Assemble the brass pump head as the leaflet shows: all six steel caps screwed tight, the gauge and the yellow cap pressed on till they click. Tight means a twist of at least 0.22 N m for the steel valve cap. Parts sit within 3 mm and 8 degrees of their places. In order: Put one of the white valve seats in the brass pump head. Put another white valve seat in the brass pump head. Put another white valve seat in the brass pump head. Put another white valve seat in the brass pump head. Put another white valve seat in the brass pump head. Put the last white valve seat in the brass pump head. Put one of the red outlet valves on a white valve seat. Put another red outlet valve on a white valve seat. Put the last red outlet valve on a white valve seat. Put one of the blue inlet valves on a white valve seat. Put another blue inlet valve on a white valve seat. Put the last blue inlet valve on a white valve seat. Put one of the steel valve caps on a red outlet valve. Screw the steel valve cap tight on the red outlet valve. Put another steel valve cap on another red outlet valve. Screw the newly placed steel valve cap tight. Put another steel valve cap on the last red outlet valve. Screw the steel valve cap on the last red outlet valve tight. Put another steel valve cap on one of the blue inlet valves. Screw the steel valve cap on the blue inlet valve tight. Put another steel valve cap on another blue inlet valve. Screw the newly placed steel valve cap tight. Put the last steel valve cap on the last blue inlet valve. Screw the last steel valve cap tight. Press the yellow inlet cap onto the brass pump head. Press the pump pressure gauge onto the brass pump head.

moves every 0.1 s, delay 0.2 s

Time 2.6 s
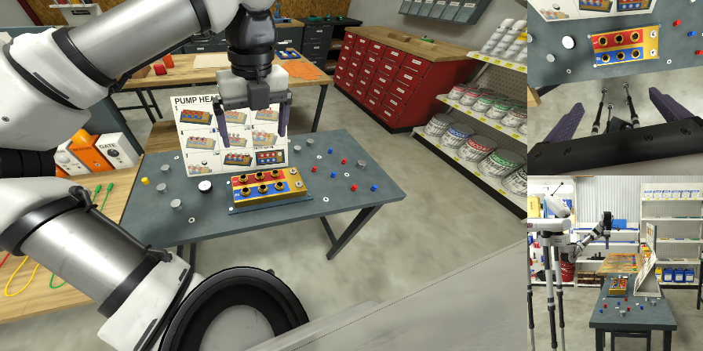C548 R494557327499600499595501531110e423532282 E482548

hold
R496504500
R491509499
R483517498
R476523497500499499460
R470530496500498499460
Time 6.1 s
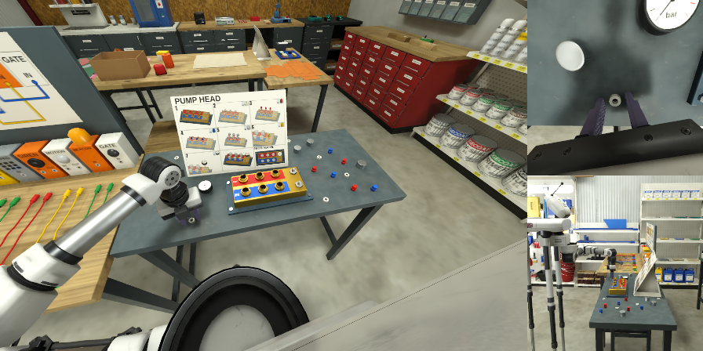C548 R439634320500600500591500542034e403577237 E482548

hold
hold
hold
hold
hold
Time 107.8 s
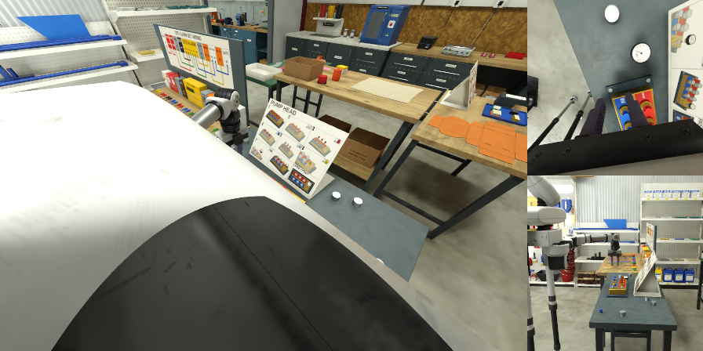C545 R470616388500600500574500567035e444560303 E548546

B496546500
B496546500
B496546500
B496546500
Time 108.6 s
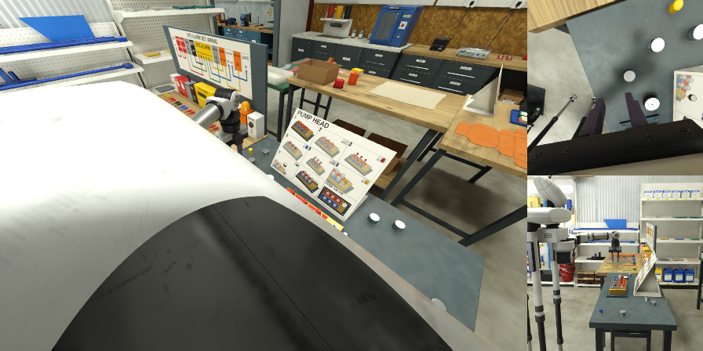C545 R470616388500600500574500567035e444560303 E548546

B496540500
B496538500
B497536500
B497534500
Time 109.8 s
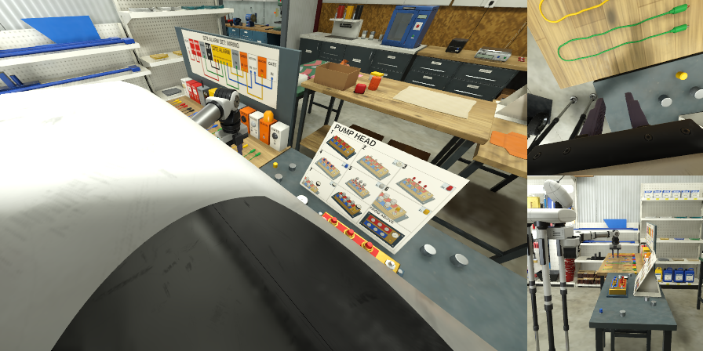C545 R471616388500600500574500567035e446561302 E548546

B499505500
hold
hold
hold
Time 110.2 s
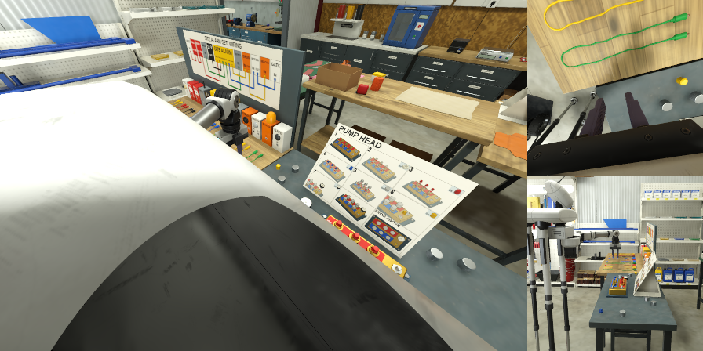C545 R471616388500600500574500567035e446561301 E548546

hold
hold
E495500
E476502
E445504
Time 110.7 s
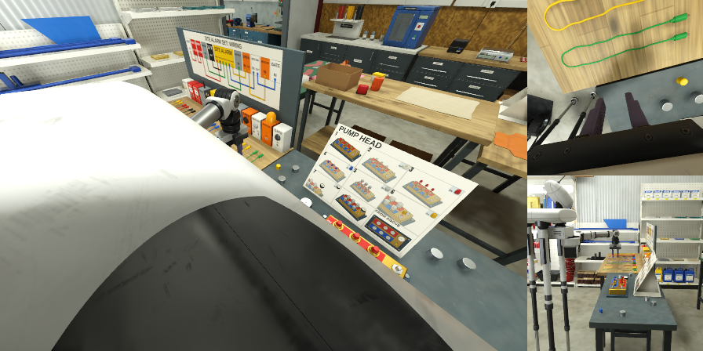C545 R470616388500600500574500567035e446560301 E548546

E410507
E381509
E364510
E362510
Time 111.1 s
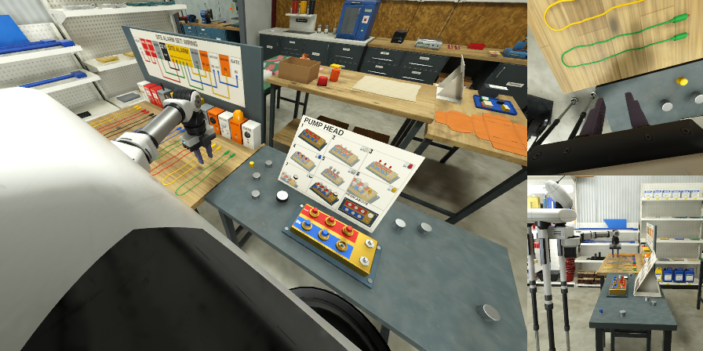C547 R423616372500600500550500586035e427560282 E530547

E375509
E402507
E439504
hold
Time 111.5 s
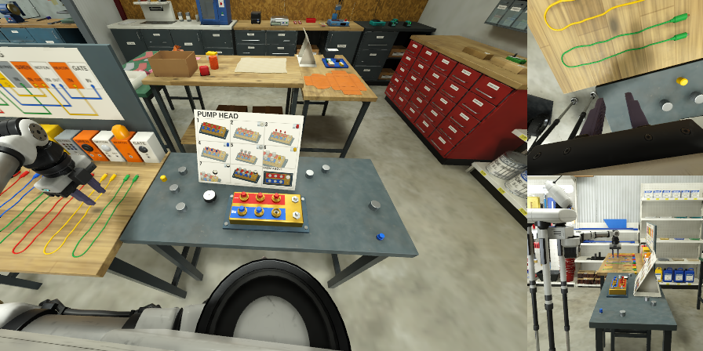C549 R360615313500600500498500600035e410559238 E499549

hold
hold
hold
hold
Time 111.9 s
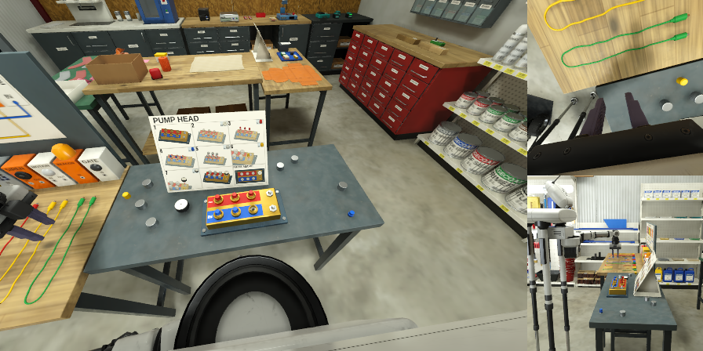C549 R352615298500600500487500599035e410559228 E493550

hold
R508501502
R518502504
R530502506
R539503508
R547504510
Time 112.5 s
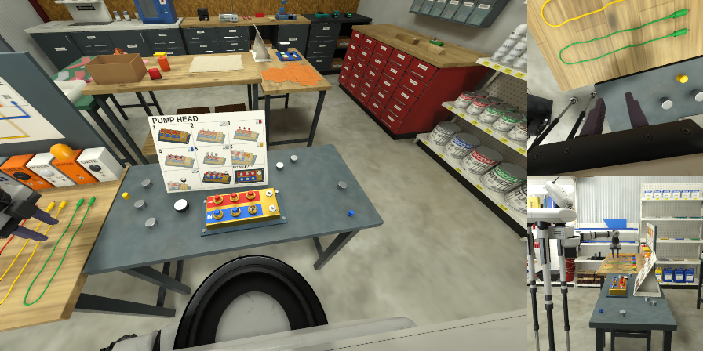C549 R358615299500600500487500599035e411559225 E493550

R551504510
R553505510
R554505511
R554505511
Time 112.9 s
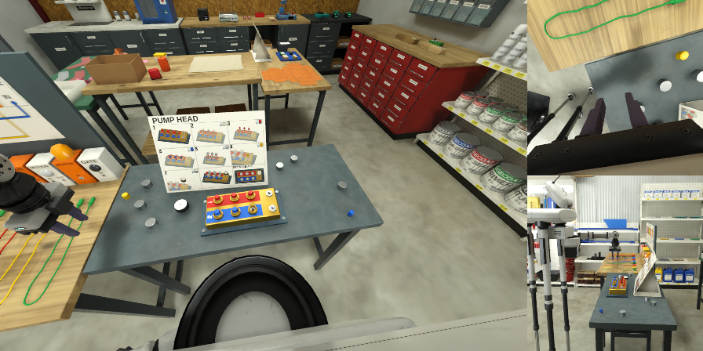C549 R378617303499600500487500599035e413557219 E493550

R554505512
R554505512
R554505511
R554505511
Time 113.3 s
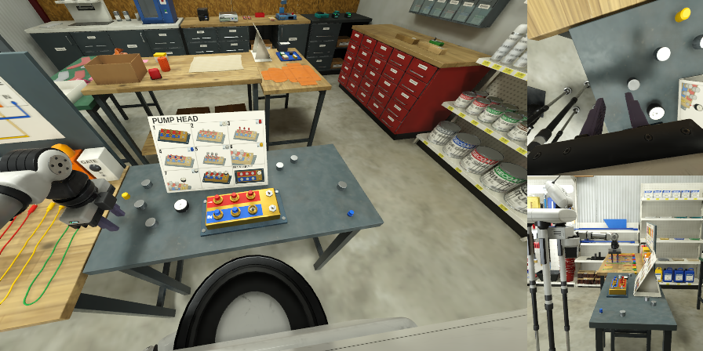C549 R401619307499600500487500599035e414555219 E493550

R554504511
R554504512
R554505512
R554505511
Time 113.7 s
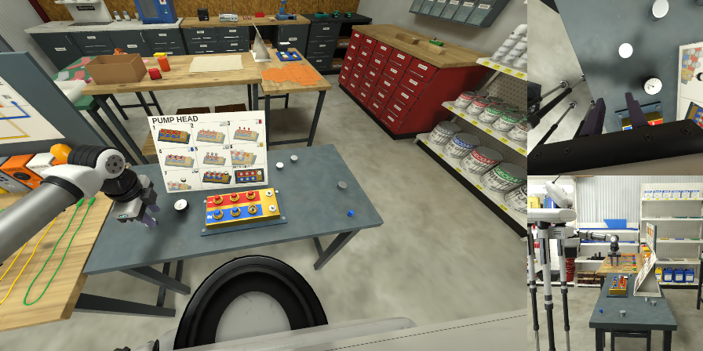C549 R424621312499600500487500599035e413553224 E493550

R554505510
R554505510
R554505509
R554504509
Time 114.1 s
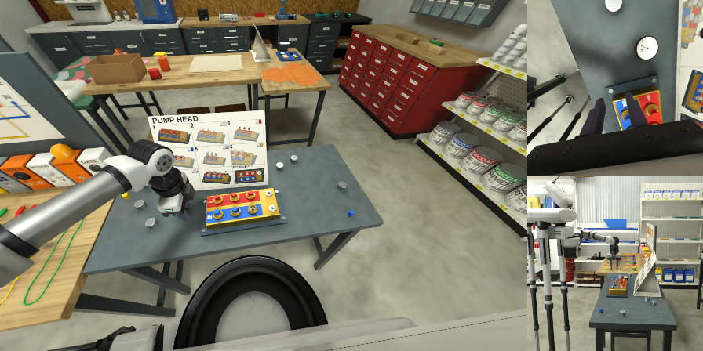C549 R447623316499600500487500599035e411550237 E493550

R554504508
R555505507
R555505507
R555505507500500499500e509506558
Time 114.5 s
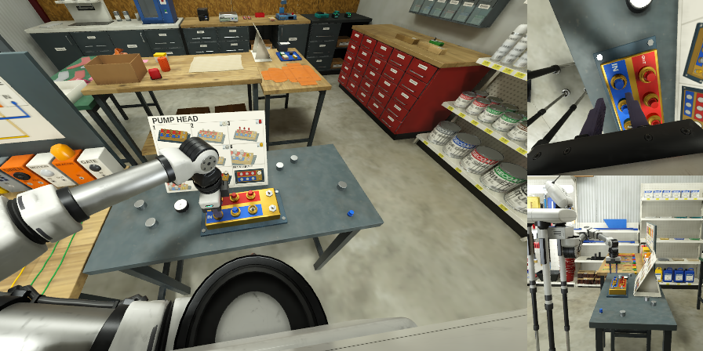C549 R469625320499600500487500599035e411547257 E493550

R555504506e511516560
R555505505e517512560
R555505504
R555504504
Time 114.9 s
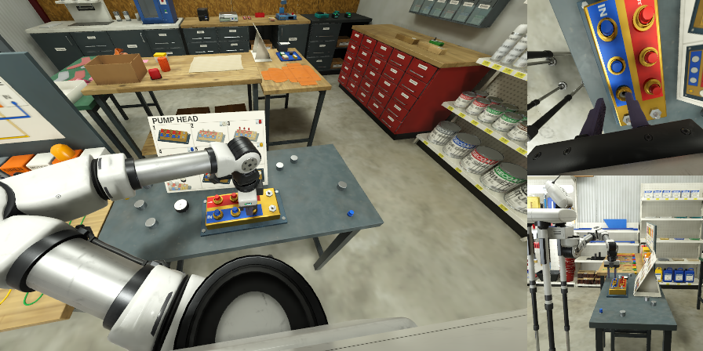C549 R493627322499600500487500599035e417551283 E493550

R555504504
R555504504
R555505504
R555504504
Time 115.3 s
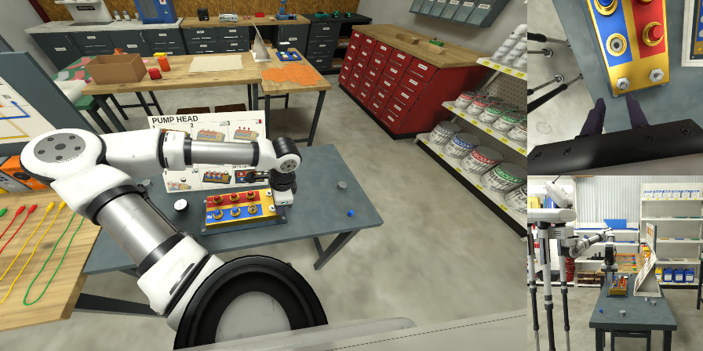C549 R516629324499600500487500599035e433550307 E493550

R555504503
R555504503
R555505503
R555505504500500499500
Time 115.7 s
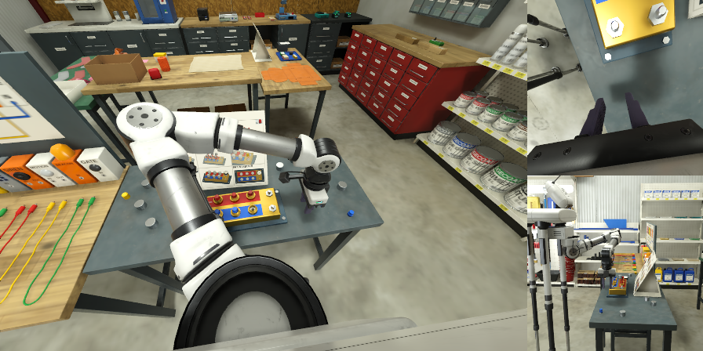C549 R539631326499600500487500599035e455551324 E493550

R555504504
R554504503
R553505503
R548509503
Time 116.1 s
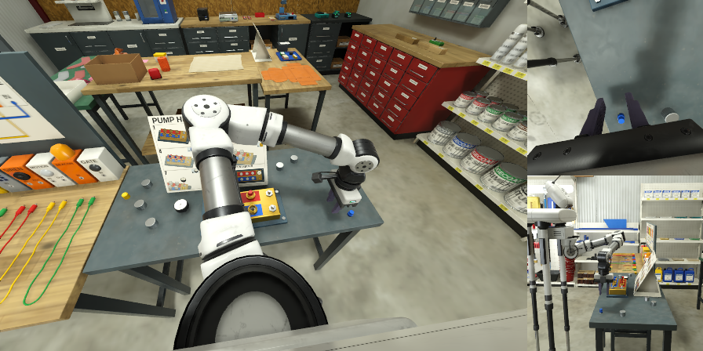C549 R563633328499600500487500599035e478554334 E493550

R539513503
R524516502
R511516502
R503510501
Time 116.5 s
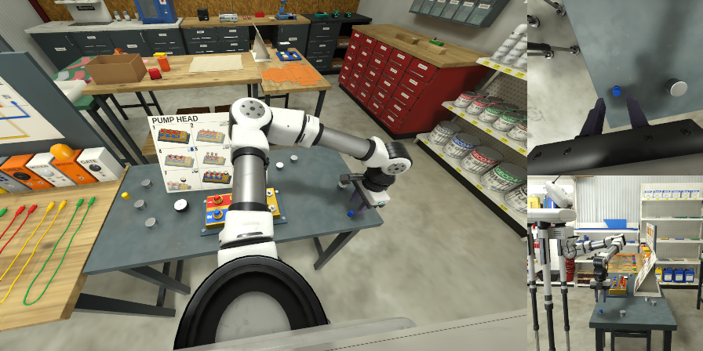C549 R581637329499600500487500599035e495558337 E493550

hold
hold
hold
R496501501
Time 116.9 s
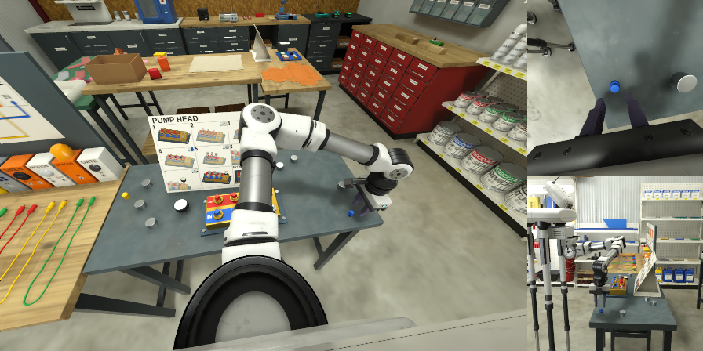C549 R583641329500600500487500599035e496560337 E493550

R492503501
R492508501
R494511501
R497512500
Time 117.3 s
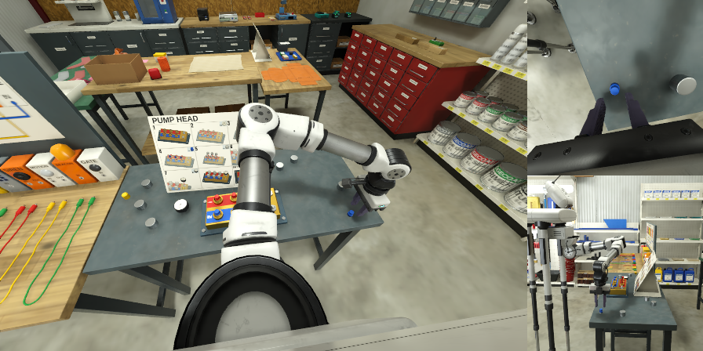C549 R581642329500600500487500599035e494560337 E493550

R499512500
R500510500
R500507500
hold
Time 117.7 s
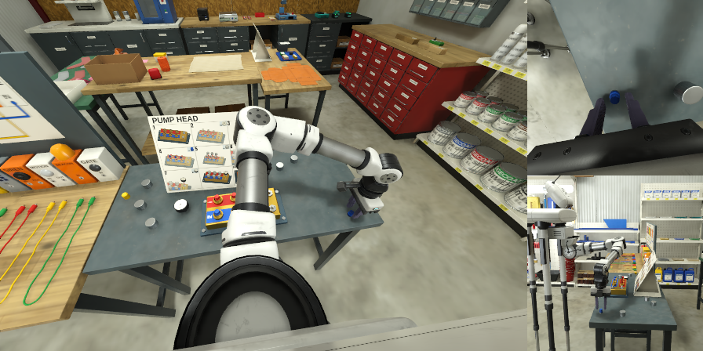C549 R579647329500600500487500599035e493563338 E493550

hold
R500500500500500500476
hold
hold
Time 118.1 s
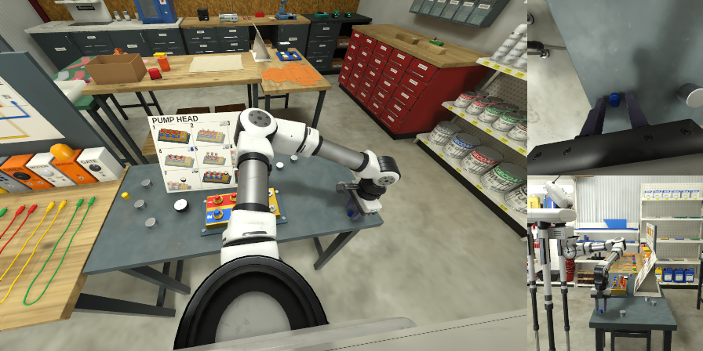C549 R579648329500600500487500599035e493563338 E493550

hold
hold
hold
R500500500500500500495
R500500500500500500504
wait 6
R500492500
R498483500
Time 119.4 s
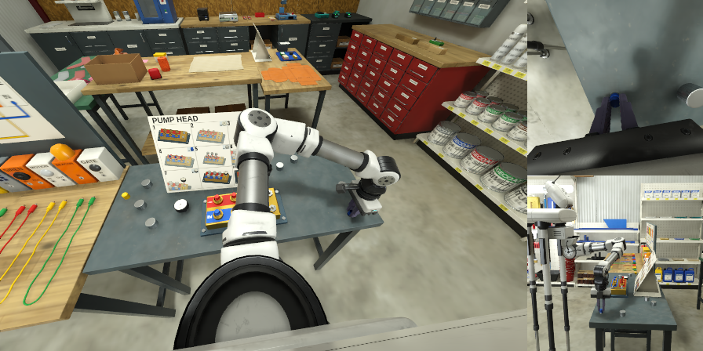C549 R579648329500600500487500599016e494563338 E493550

R492473500
R483469499
R470470499
R458476499
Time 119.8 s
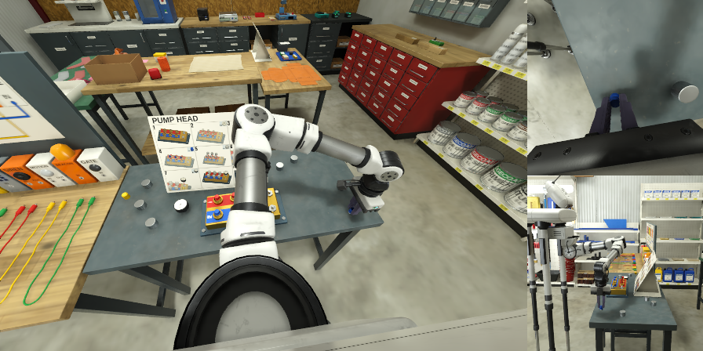C549 R577640329500600500487500599016e489557336 E493550

R451484499
R449490499e448494484
R448493499
R447495499
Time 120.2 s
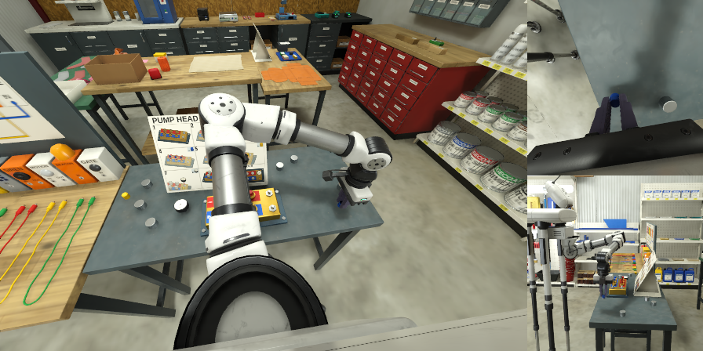C549 R559630329500600500487500599016e468552331 E493550

R447495499
R448494499
R448494499
R447494499
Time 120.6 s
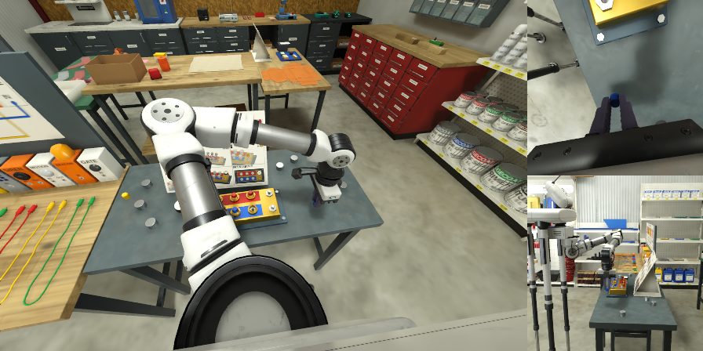C549 R537628328500600500487500599016e446550319 E493550

R447494499
R447494499
R448494499
R449494498
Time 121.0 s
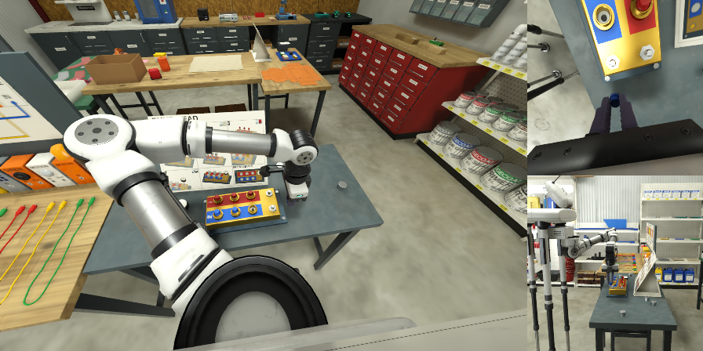C549 R515625328500600500487500599016e427549300 E493550

R453496499
R459498499500500501500
R472503500
R485507500
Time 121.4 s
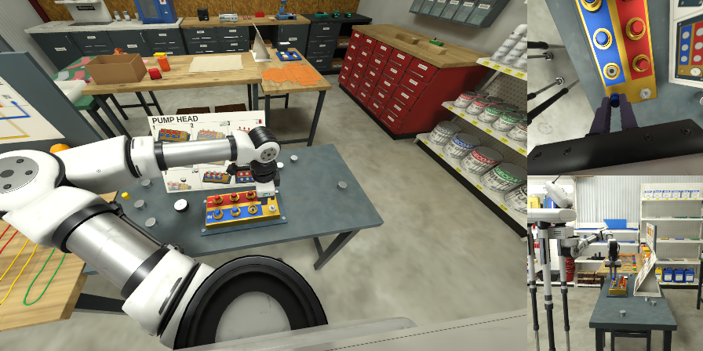C549 R494623327501600500487500599016e416551280 E493550

R494506500
hold
R500500500
R500500500
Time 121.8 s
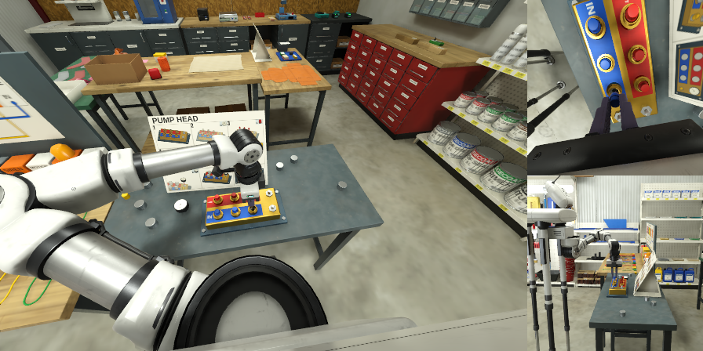C549 R488625327500600500487500599016e414552277 E493550

hold
R502503499
R503507498
R503508499
R501507500
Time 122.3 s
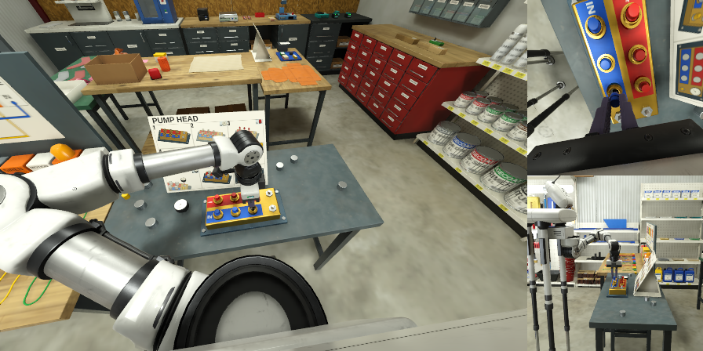C549 R489626327500600500487500599016e414552278 E493550

R500507500
R500507499
R500507500
R500507500
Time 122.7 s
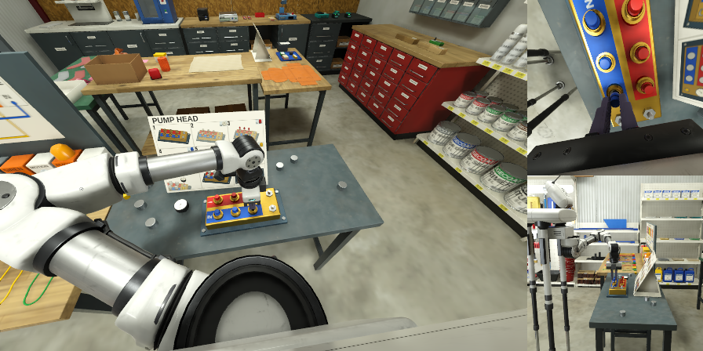C549 R489630326500600500487500599016e414554279 E493550

R500507500
R500506500
R500505500
R500503500500500500518
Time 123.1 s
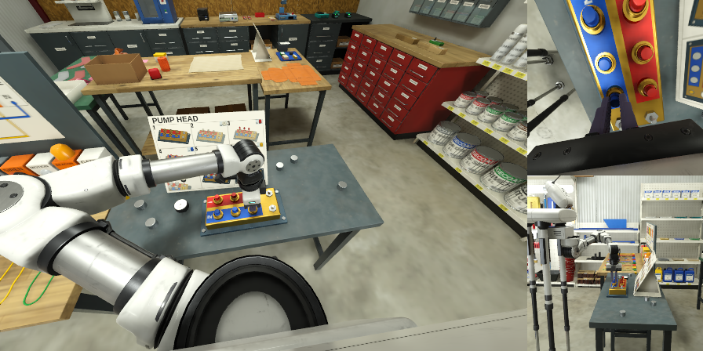C549 R489632326500600500487500599016e414555279 E493550

hold
hold
hold
hold
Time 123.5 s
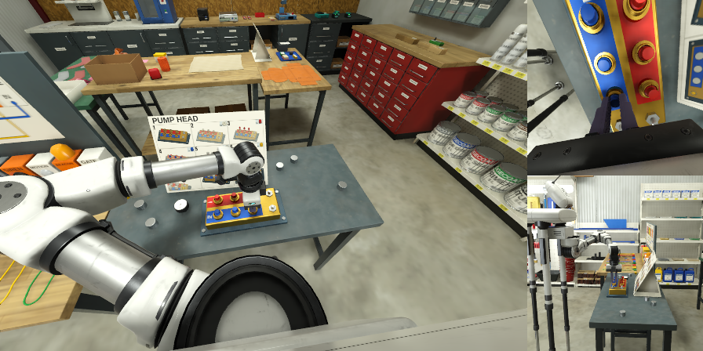C549 R489633326500600500487500599025e414555280 E493550

hold
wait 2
R500492501500500500517
R502485504
R510485515500500501500
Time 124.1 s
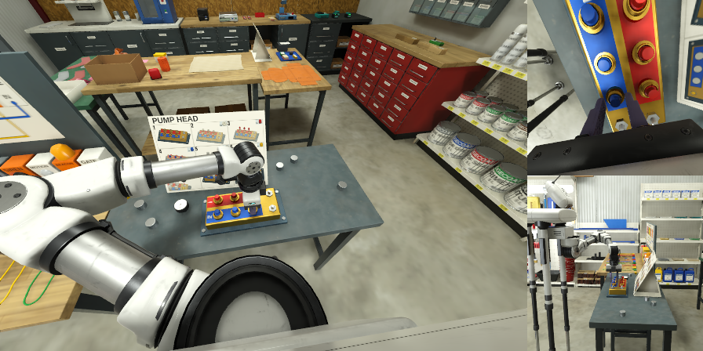C549 R489632326500600500487500599034e414555279 E493550

R519490527500500502500
R525496537500500504500
R528500541500500504500
R529502543500500504500
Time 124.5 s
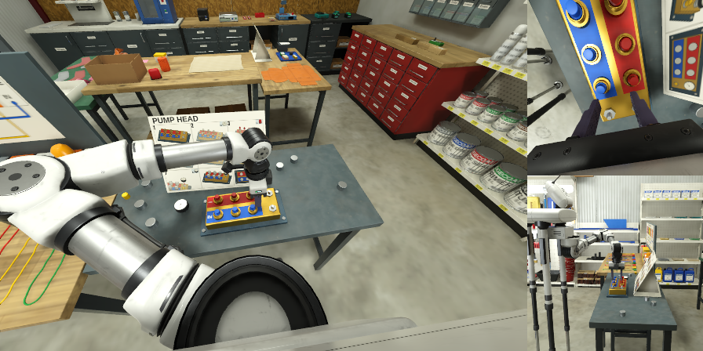C549 R496628337497600500487500599051e421552292 E493550

R528502543499500504500
R528502544500500504500
R526502545500500504500
R523502547500500504500
